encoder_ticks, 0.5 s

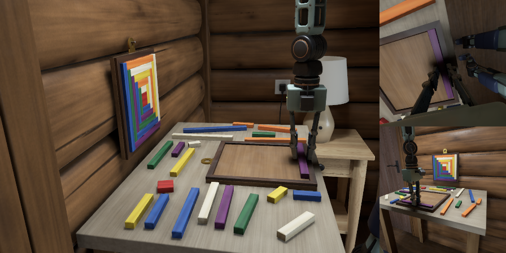R joints 23 39 2 142 20 -1 48, 293 -102 44, 1 1 -100, -100 -1 -1, 26. Torso joints 442. Base. Camera 375 802 403, 24 -92 -30, -97 -24 -5
2312,2495,2065,3663,2271,2032,2595,26,442,0,0,2048

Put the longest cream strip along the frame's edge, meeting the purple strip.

2283,2463,2035,3648,2260,2082,2584,26,442,0,0,2048
